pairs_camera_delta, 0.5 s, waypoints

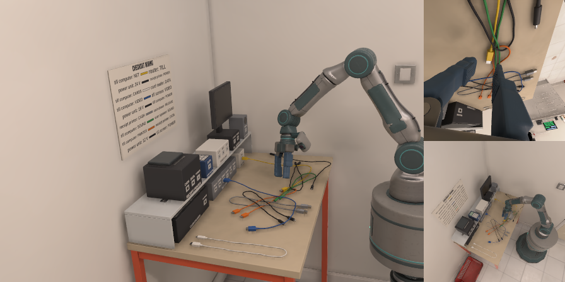R 317 150 1722, -8 99 -9, 52 -3 -85, 36. Base. Camera 1594, -8 -95 -31

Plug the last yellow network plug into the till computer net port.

position x=+2 y=+6 z=-1 rotation rx=-0.2 ry=-0.2 rz=-0.4 | base forward=+0 left=+0 turn_left=+0.0
